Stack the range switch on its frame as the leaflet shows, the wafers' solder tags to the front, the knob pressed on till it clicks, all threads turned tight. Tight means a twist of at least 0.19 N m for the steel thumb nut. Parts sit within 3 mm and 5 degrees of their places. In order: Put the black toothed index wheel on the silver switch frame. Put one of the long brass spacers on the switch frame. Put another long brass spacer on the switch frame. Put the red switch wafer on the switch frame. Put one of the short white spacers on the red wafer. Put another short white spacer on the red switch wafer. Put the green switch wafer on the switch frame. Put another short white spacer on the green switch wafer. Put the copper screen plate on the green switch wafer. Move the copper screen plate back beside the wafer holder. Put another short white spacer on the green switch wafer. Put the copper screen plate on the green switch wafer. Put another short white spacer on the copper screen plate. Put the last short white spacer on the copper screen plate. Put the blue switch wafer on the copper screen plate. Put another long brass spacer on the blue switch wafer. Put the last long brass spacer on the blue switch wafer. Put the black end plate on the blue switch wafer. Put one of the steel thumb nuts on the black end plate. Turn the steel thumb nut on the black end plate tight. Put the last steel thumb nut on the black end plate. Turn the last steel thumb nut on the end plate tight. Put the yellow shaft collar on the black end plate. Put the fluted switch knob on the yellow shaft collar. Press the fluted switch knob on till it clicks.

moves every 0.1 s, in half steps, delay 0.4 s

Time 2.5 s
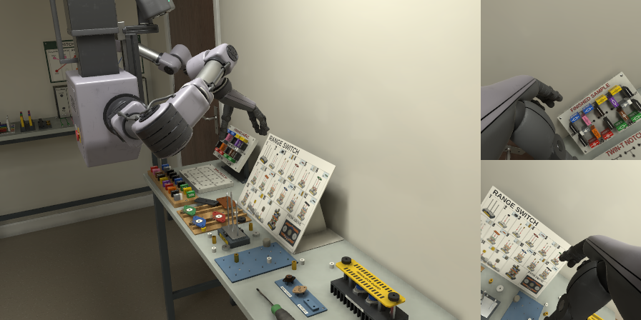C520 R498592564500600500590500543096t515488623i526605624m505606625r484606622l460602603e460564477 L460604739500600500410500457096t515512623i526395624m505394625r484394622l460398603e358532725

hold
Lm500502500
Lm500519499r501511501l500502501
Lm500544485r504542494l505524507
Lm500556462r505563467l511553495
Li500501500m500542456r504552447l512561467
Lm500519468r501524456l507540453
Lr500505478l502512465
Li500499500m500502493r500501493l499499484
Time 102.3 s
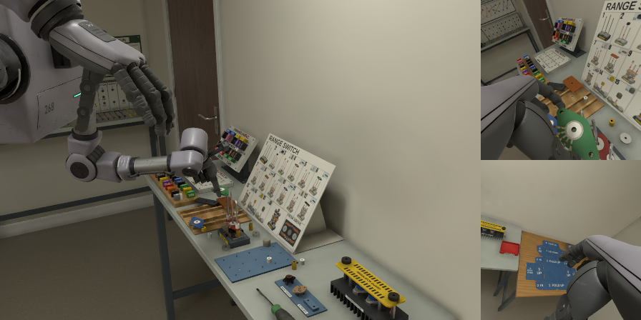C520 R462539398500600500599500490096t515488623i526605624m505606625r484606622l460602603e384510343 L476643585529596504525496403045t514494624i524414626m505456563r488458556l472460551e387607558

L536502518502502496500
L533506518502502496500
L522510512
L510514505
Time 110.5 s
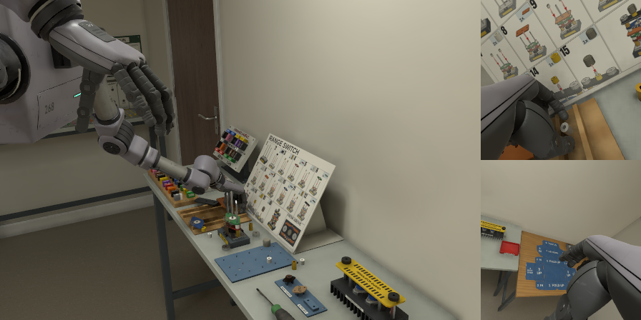C520 R462539398500600500599500490096t515488623i526605624m505606625r484606622l460602603e384510343 L489685629503600502419503442013t515473625i522434626m505456575r489460566l473462559e403597586

Lt500494500i499506500
Lt501496499i500504499m500500499
Lt501493497i500507497m500500497r500500497l500500498
hold
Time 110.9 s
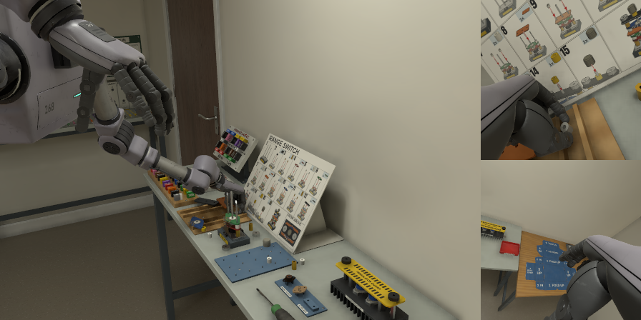C520 R462539398500600500599500490096t515488623i526605624m505606625r484606622l460602603e384510343 L489685629503600502419503442004t515467625i522440626m505456575r489460566l473462559e402597586

Lt501490497i499509497m500500497r500500497l500500497
Lt501491498m500500497r500500497
Lm500500497r500500497l500500498
hold
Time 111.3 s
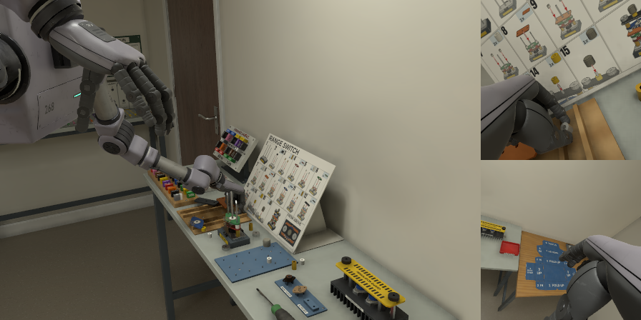C520 R462539398500600500599500490096t515488623i526605624m505606625r484606622l460602603e384510343 L489685629503600502419503442001t515465625i521442626m505456573r489460566l473462559e402597586

Lm500500497r500499498l500499498
L500500503
hold
hold
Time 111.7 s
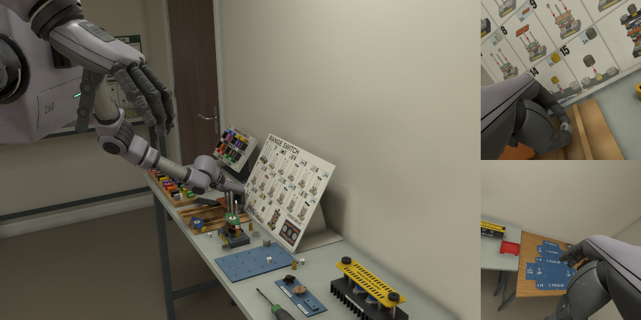C520 R462539398500600500599500490096t515488623i526605624m505606625r484606622l460602603e384510343 L489685629503600502419503442000t514465625i521443626m505456569r489460561l473462556e403597586

hold
L501486501
L500470500t502492498i500507498
L499450493501492499500m500500501
L495438480499480499500i499508498r500500501
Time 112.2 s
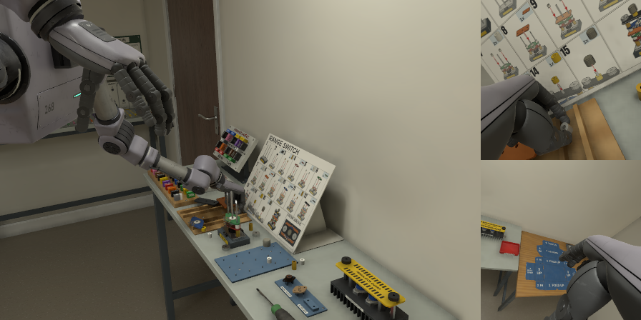C520 R462539398500600500599500490096t515488623i526605624m505606625r484606622l460602603e384510343 L489685629503600502419503442001t514465625i521443626m505456567r488459559l473461554e403597586

L495424466499472499500l500500501
L496414460499466499500
L496412455500462500500i499509497
L496412446500460500500t502492498
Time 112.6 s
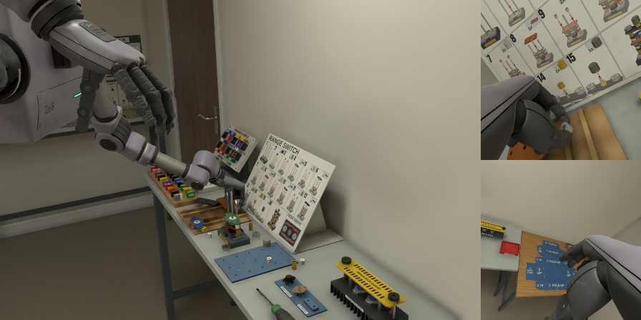C520 R462539399500600500599500490096t515488623i526605624m505606625r484606622l460602603e384510343 L489679628503600502420504440000t514465625i521442626m505456567r488459559l473461554e399595589

L496420438499462501500t502491498i499510497r500500499l500500499
L494432432498462504500m500500499
L490450425498462504500
L485472423500466503500
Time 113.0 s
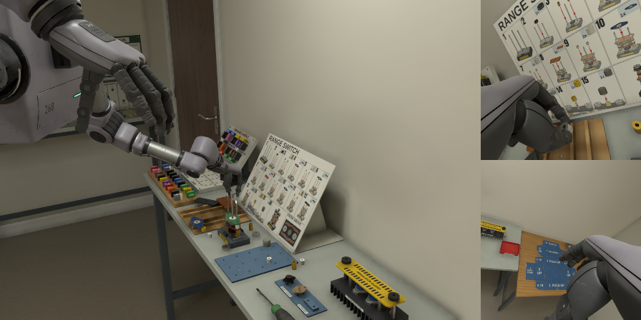C520 R462539399500600500599500490096t515488623i526605624m505606625r484606622l460602603e384510343 L488661620504600503436504423000t514465625i521442627m505456567r488459560l473461555e392590594

L485492437500474503500
L489502453499480501500
L494504476500490500500
hold
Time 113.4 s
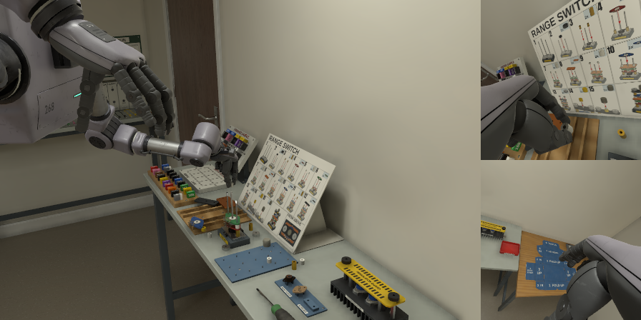C520 R462539399500600500599500490096t515488623i526605624m505606625r484606622l460602603e384510343 L486646606502600503461504408000t514465625i521443627m505456567r488459559l473461554e392595587

hold
hold
L500502500501500499500
L500502500503500497500
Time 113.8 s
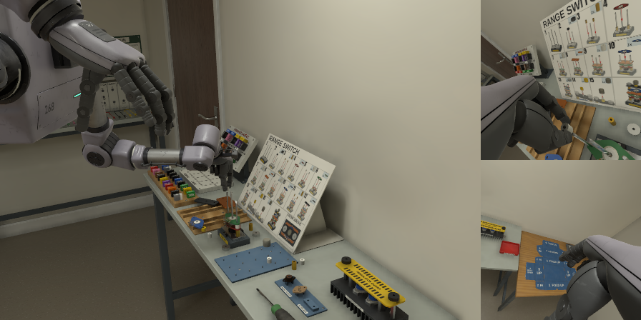C520 R462539398500600500599500490096t515488623i526605624m505606625r484606622l460602603e384510343 L483645596501600503475504403000t514465625i521443627m505456567r488459559l473461554e394603574

L499504499503500497500
L499504499504500496500
L499506499
L499510499503500497500
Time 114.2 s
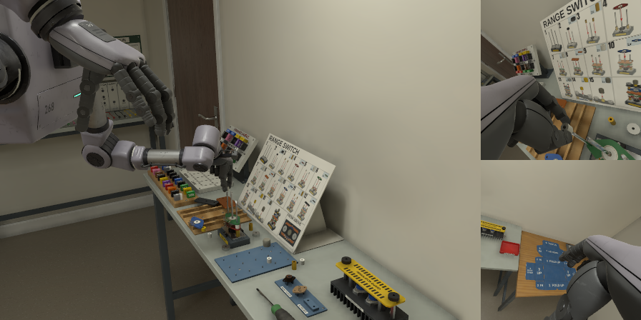C520 R462539398500600500599500490096t515488623i526605624m505606625r484606622l460602603e384510343 L483646596502600504475504403000t514465625i521443627m505456567r488459559l473461554e394603573

L500516500
L500526500
L500546500
L500560500
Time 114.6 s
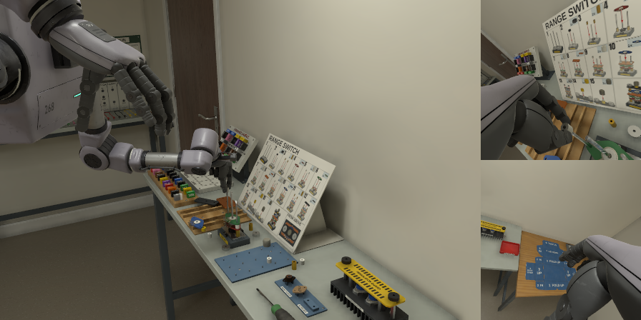C520 R462539398500600500599500490096t515488623i526605624m505606625r484606622l460602603e384510343 L483647596504600506475507403000t514465625i521443627m505456567r488459559l473461554e392604571

L500564500t503494499i500503499
L500562500
L500550500
L500532500t502494498
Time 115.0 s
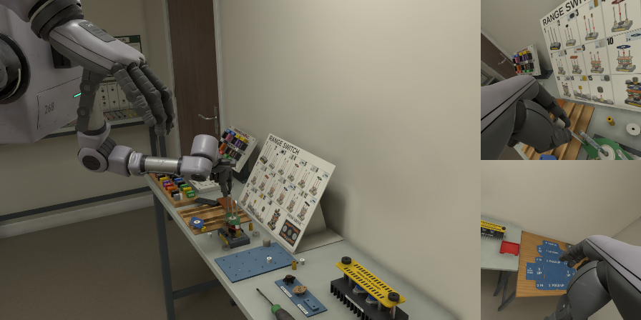C520 R462539398500600500599500490096t515488623i526605624m505606625r484606622l460602603e384510343 L483651596505600507475508404000t514463625i521447626m505456567r488459559l473461554e392605569

L500516500
hold
Lt500493498i499505498
hold
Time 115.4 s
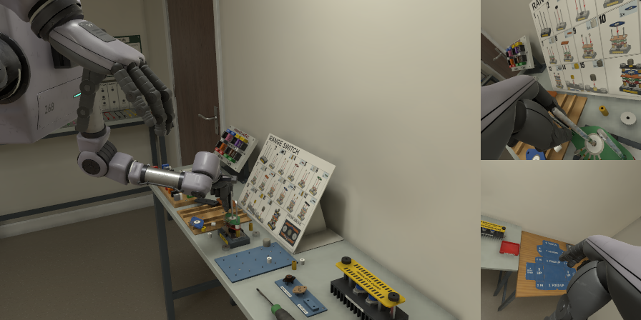C520 R462539398500600500599500490096t515488623i526605624m505606625r484606622l460602603e384510343 L483665596505600507475508404000t516463625i521448625m505456567r488459559l473461554e393607564

hold
hold
hold
hold
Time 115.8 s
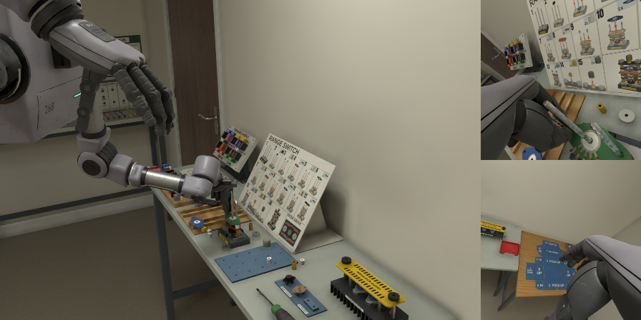C520 R462539398500600500599500490096t515488623i526605624m505606625r484606622l460602603e384510343 L483666596505600507475508404000t516462625i521448625m505456567r488459559l473461554e393607563

Lt501495499i500503499
Lt500498499i500501499
Lt500501500i500499500
hold
Lt500501500i500499500
Lt500501500i500499500
Lt500503500i500497500
Lt500507500i500493500m500500502r500500502l500500501
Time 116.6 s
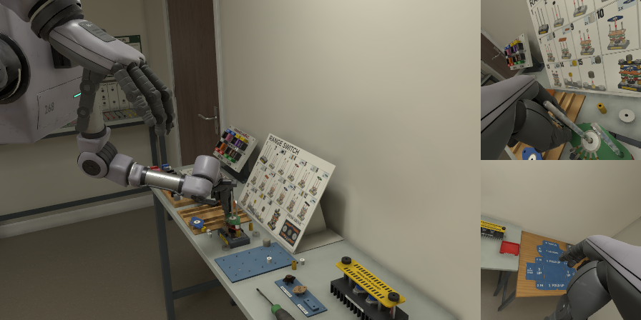C520 R462539398500600500599500490096t515488623i526605624m505606625r484606622l460602603e384510343 L483667596505600507475508404000t515463625i521447625m505456567r488459559l473461554e393607563

Lt500511499i501490500m500500505r500501504l500501503
Lt501511499m500500506r500501505l500501504
Lt500508499m500500505r500501504l500501504
Lt500502500r500500503
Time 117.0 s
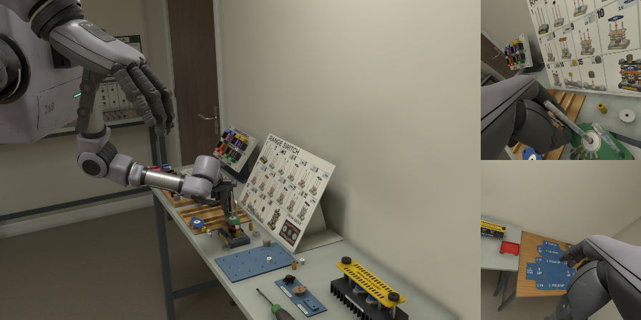C520 R462539398500600500599500490096t515488623i526605624m505606625r484606622l460602603e384510343 L483667596505600507475508404000t515465625i521445625m505456567r488459559l473461554e393607564

L499500501t500498500
L489492502t500497501m500500501l500500501
L477484505
L471486508499498499500t500498500
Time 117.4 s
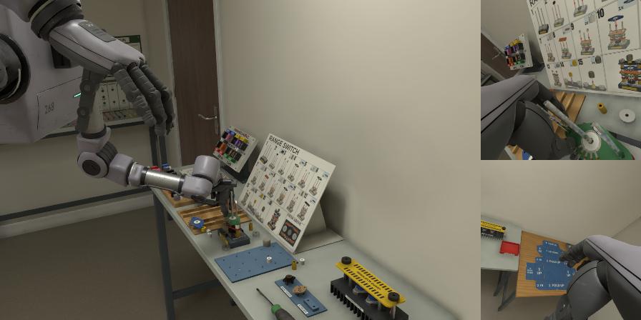C520 R462539398500600500599500490096t515488623i526605624m505606625r484606622l460602603e384510343 L483667596505600507475508404015t515476624i522436625m505456573r489460565l473462558e393607564

L470490506496496496500t500499500i500499500
L466496505492492491500
L458506502489486486500t500501500i500499500
L453516500488482481500
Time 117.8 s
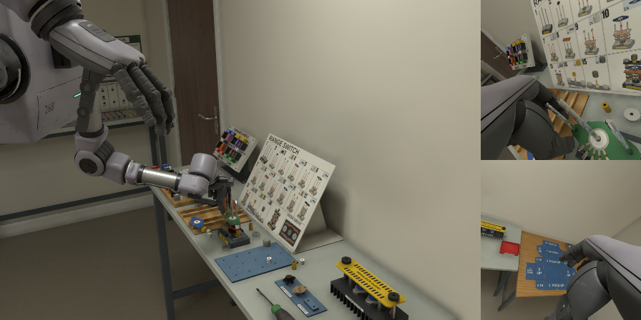C520 R462539398500600500599500490096t515488623i526605624m505606625r484606622l460602603e384510343 L480664597505600507475508403013t515473624i522435625m505457574r489460566l473462559e391606565

L455524496487480477500
L458534490488480476500
L465542486491478476500
L474546481494478476500
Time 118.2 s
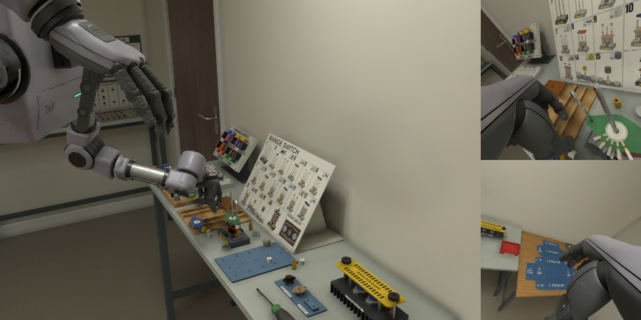C520 R462539399500600500599500490096t515488623i526605624m505606625r484606622l460602603e384510343 L472665597513599502483504402013t515473624i522434625m505457574r489460566l473462559e383602570

L479542481495480477500
L482534484496484481500
L489522488496490487500
L495512494
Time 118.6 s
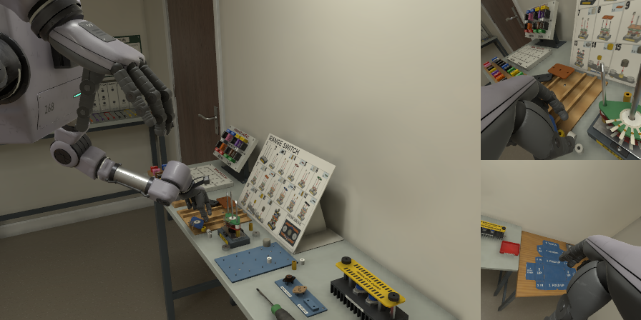C520 R462539398500600500599500490096t515488623i526605624m505606625r484606622l460602603e384510343 L465672595530595497499498400013t515473624i522434625m505456574r489460566l473462559e373600569

L497504497
L500500500500500500500
hold
hold
